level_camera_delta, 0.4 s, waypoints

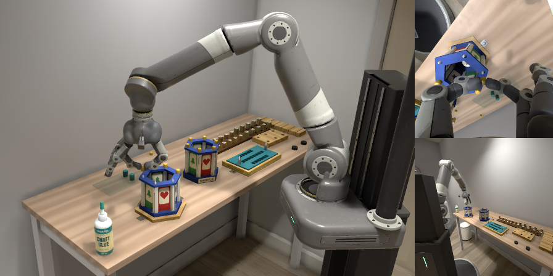R -175 629 1176, -3 99 10, -100 -3 -5, 5, tips 0 -16 158, 30 100 174, 0 12 161, -30 100 174. Base. Camera 788, 2 40 91, 100 -4 0

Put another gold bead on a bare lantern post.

R500512499500500501495t500510494i500494502m500484491r500494503 B500500500
